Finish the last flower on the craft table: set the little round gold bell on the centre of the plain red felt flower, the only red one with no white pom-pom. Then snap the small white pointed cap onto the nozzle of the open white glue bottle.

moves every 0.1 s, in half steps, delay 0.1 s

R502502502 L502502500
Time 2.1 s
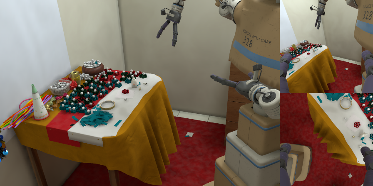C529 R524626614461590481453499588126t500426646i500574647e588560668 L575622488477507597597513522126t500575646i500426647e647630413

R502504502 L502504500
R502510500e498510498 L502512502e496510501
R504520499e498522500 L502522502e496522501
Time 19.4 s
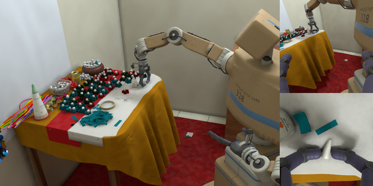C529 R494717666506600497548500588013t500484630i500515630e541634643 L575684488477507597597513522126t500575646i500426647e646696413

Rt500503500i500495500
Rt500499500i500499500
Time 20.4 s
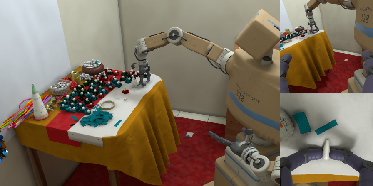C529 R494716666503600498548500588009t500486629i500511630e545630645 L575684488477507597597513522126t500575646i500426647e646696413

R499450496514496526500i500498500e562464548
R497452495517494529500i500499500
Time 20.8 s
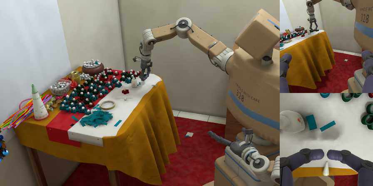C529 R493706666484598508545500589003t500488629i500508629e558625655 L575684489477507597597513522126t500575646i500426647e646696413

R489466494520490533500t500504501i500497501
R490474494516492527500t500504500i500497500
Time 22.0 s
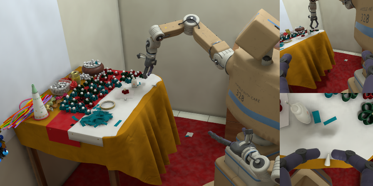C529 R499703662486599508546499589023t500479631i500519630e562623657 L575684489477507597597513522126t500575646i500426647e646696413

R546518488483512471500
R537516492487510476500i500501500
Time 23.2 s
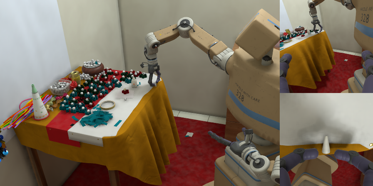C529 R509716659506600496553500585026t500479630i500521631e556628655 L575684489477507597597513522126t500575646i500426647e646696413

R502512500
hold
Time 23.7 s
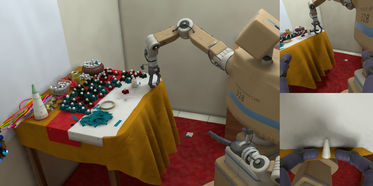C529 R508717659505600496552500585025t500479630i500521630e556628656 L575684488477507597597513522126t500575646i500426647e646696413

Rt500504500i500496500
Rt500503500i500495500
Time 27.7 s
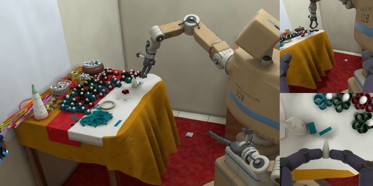C529 R492701667468593519546498589009t500486630i500512630e568624661 L575684489477507597597513522126t500575646i500426647e646696413

R488472492521488530500
R488474492521490530500
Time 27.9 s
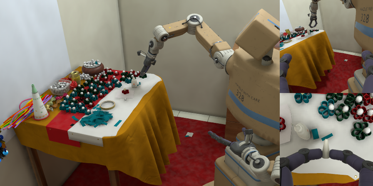C529 R490697667458587524543496590009t500486630i500512630e571624663 L575684489477507597597513522126t500575646i500426647e646696413

R488474492520492533500
R486474493520492533500
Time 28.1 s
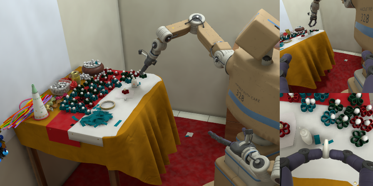C529 R488694666448580529540494591009t500486630i500512630e574625665 L575684489477507597597513522126t500575646i500426647e646696413

R486476493520494533500
R486478491520498533500
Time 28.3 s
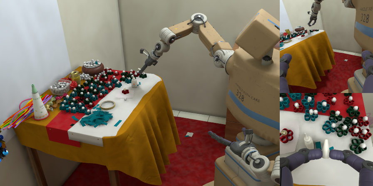C529 R486691666438572533539492592009t500486630i500512630e576625665 L575684489477507597597513522126t500575646i500426647e646696413

R486480491518502533500
R486482491518504533500
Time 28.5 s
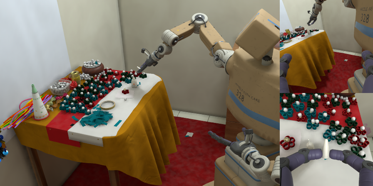C529 R484689665431562537540490591009t500486630i500512630e576626666 L575684489477507597597513522126t500575646i500426647e646696413

R486486491516506535500
R487490489512510536500
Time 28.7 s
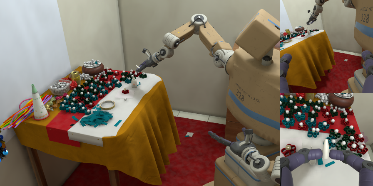C529 R483686664425551542542489590009t500486630i500512630e574628666 L575684488477507597597513522126t500575646i500426647e646696413

R485492489510512537500t500502499i500497499e459568507
R485494487510514535500t500503499i500496499e454600506
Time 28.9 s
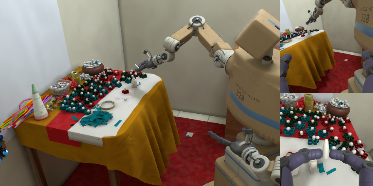C529 R481685663421539547547491588009t500486630i500512630e571633666 L575684488477507597597513522126t500575646i500426647e646696413

R483498489510514535500t500503498i500496498e460618505
R487502495510514535500t500503498i500495498e476588503
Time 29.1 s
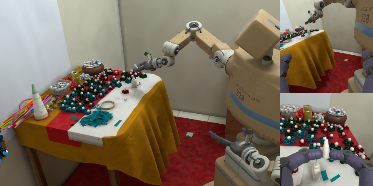C529 R479684661419528551552494585009t500486630i500512631e566644667 L575684488477507597597513522126t500575646i500426647e646696413

R492510500511512532500e482512492
R496512501515510530500e462446469
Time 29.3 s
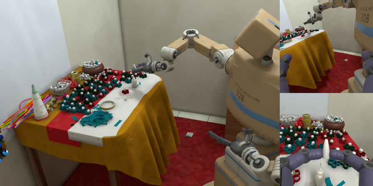C529 R477684661419517556556498583008t500487629i500512630e565648667 L575684489477507597597513522126t500575646i500426647e646696413

R495516497514506528500e437428446
R490522492515502523500e421450431
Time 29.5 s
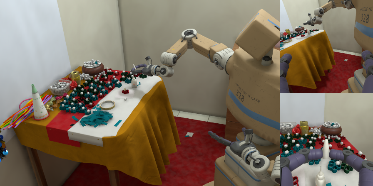C529 R476685661420506560560499580008t500487629i500511631e559641662 L575684489477507597597513522126t500575646i500426647e645696413

R490524492515500519500t500502499
R497518495508498510500i500497499
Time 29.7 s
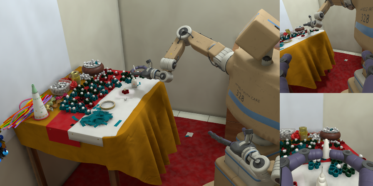C529 R475687660420496560560499580008t500487629i500511631e551639656 L575684488477507597597513522126t500575646i500426647e646696413

R502508498t500502500
hold
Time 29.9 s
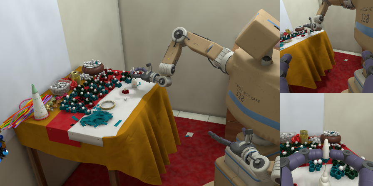C529 R475688660420492559560499580008t500486629i500512631e549639654 L575684488477507597597513522126t500575646i500426647e646696413

Ri500496498
R500504502
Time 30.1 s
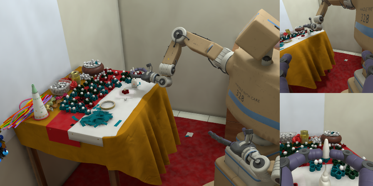C529 R475688660420492559559499580009t500486630i500512631e549639654 L575684488477507597597513522126t500575646i500426647e646696413

R499512504501500504500
R499520504501500506500
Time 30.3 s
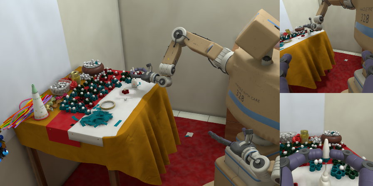C529 R474689660420492559559499580009t500486630i500512631e548639653 L575684488477507597597513522126t500575646i500426647e646696413

R500526502
R502528500
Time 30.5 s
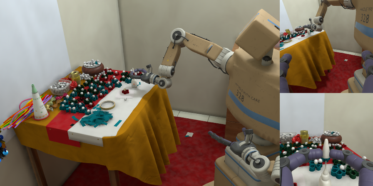C529 R474691660420490559559500580009t500486630i500512631e546641651 L575684488477507597597513522126t500575646i500426647e646696413

R502530500
R502530502
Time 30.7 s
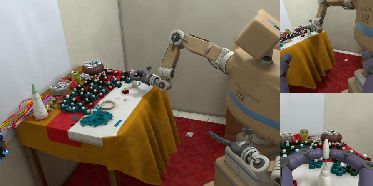C529 R474694660420490559560500580009t500486630i500512631e545643650 L575684488477507597597513522126t500575646i500426647e646696413

R502524502
R502516500
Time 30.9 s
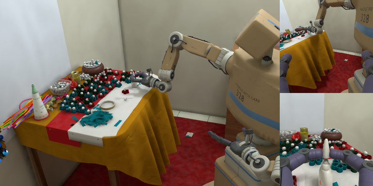C529 R474697660420490559560500580009t500486630i500512631e544644649 L575684488477507597597513522126t500575646i500426647e646696413

hold
hold
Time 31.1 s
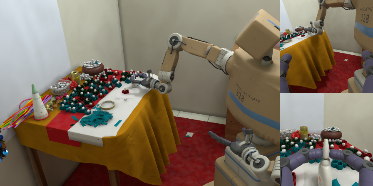C529 R474698660420490559559500580009t500486630i500512631e543645649 L575684488477507597597513522126t500575646i500426647e646696413

hold
Rt500501499i500498499
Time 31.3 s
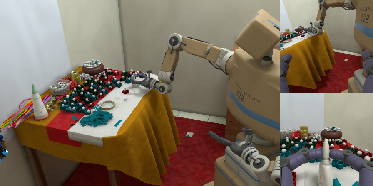C529 R474698660420490559559500580009t500486630i500512631e543645649 L575684488477507597597513522126t500575646i500426647e646696413

Rt500501500i500499500
Rt500498500i500502500
Rt500496500i500504500
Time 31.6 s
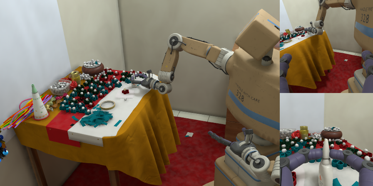C529 R474698660420490559559500580009t500486630i500512631e543645649 L575684488477507597597513522126t500575646i500426647e646696413

Rt500494500i500506500
Rt500497500i500505500
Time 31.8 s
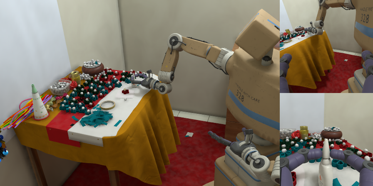C529 R474698660420490559559500580014t500483630i500514631e543645649 L575684488477507597597513522126t500575646i500426647e646696413

hold
hold
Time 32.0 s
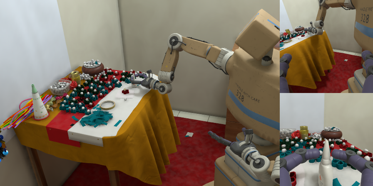C529 R474698660420490559559500580020t500481630i500518631e543645649 L575684488477507597597513522126t500575646i500426647e646696413

hold
R500496502
R500492502
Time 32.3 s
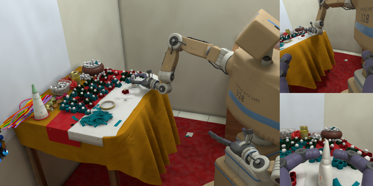C529 R474698660420490559559500580021t500481630i500518631e543645649 L575684488477507597597513522126t500575646i500426647e646696413

R500492502
R500494502
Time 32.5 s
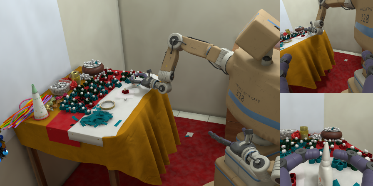C529 R474697660420490559559500580021t500481630i500518631e544644649 L575684488477507597597513522126t500575646i500426647e646696413

hold
hold
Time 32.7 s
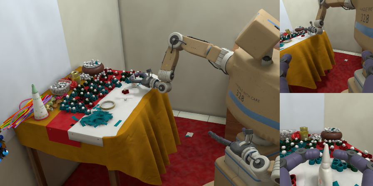C529 R474696661420490559559500580021t500481630i500518631e544644650 L575684488477507597597513522126t500575646i500426647e646696413

hold
R502500500t500506500i500494500
hold
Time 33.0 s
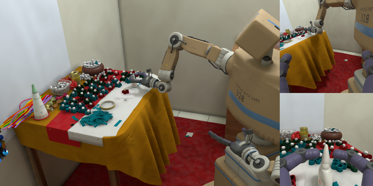C529 R474696661420490559559500580018t500483630i500517631e544644650 L575684488477507597597513522126t500575646i500426647e646696413

R504500499t500505499i500494499
Rt500503499i500494499
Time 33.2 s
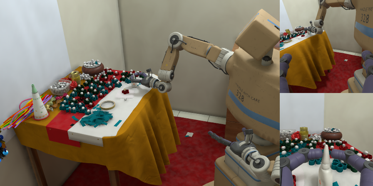C529 R474696661420490559559500580010t500487630i500513631e544644650 L575684488477507597597513522126t500575646i500426647e646696413

Rt500503500i500494500
Rt500498500i500499500
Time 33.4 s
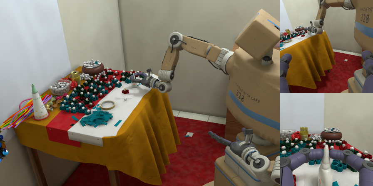C529 R474696661420490559559500580007t500488630i500511631e544644650 L575684488477507597597513522126t500575646i500426647e646696413

Rt500501498i500496497
Rt500505496i500491493
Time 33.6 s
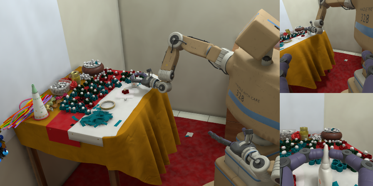C529 R474696661420490559559500580007t500486630i500510631e544644650 L575684488477507597597513522126t500575646i500426647e646696413

Rt500508495i500488492
hold
